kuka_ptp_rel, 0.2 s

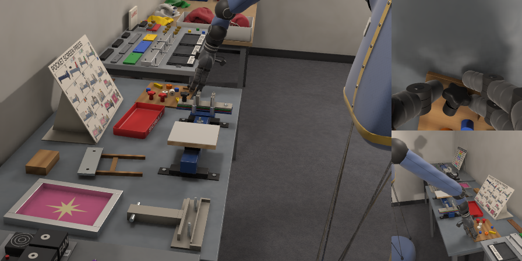R joints -54 106 16 94 -34 -2 9, 668 -767 29, 30 -5 -95, -12 99 -9, 25, tips 0 -28 177, 15 16 178, -15 24 178. Torso joints 769. Base. Camera 476 1348 801, 8 -90 -42, -99 -11 5

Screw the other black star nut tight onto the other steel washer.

GRIP(22.6)
SET_index({index_x 0.0, index_y -2.9, index_z -0.1})
